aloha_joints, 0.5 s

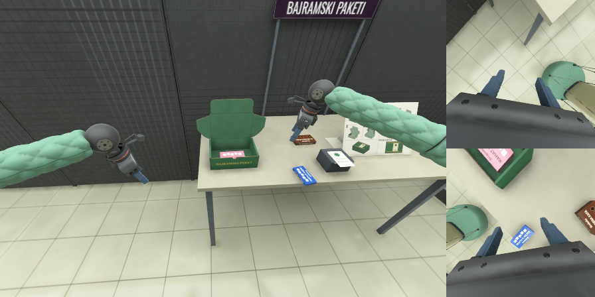R joints 70 64 -65 106 88 -87 -21, 762 -381 216, 11 20 -97, 88 -47 0, 80. L joints 70 69 -75 129 81 -76 2, 615 283 152, 15 -22 -96, -83 -56 0, 65. Torso joints 652. Base. Camera 145 -6 643, 78 -6 -62, -7 -100 0
[1.213, 1.206, -1.309, 2.247, 1.409, -1.323, 0.043, 0.59, 1.229, 1.110, -1.133, 1.852, 1.538, -1.517, -0.372, 0.73, 0.652, 0.000, 0.000, 0.000]

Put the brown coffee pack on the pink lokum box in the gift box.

[1.214, 1.207, -1.308, 2.249, 1.410, -1.323, 0.044, 0.59, 1.266, 1.001, -1.189, 1.487, 1.471, -1.578, -0.858, 0.87, 0.651, 0.000, 0.000, 0.000]
